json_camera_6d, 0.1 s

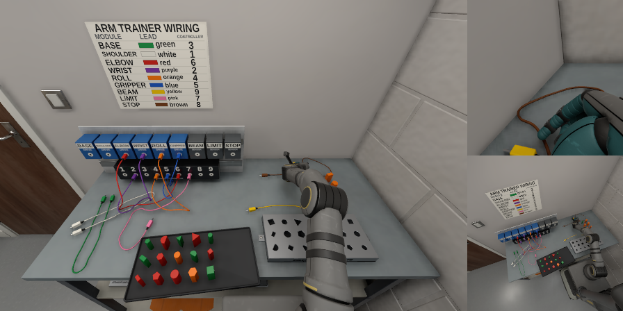R 327 47 952, -6 -4 100, 100 -4 5, 14, tips 13 21 105, 12 58 105, 5 36 62. Base. Camera 667, 0 -77 -63
{"arm": {"position": [0.327, 0.047, 0.952], "rotation": [-0.042, -0.998, -0.043, 0.998, -0.044, 0.054], "gripper": 0.014, "thumb": [0.013, 0.021, 0.105], "index": [0.012, 0.058, 0.105], "middle": [0.005, 0.036, 0.062]}, "base": [0.000, 0.000, 0.000]}

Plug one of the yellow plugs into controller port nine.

{"arm": {"position": [0.325, 0.047, 0.973], "rotation": [-0.051, -0.998, -0.045, 0.997, -0.054, 0.064], "gripper": 0.013, "thumb": [0.013, 0.021, 0.105], "index": [0.012, 0.057, 0.105], "middle": [0.005, 0.036, 0.062]}, "base": [0.000, 0.000, 0.000]}
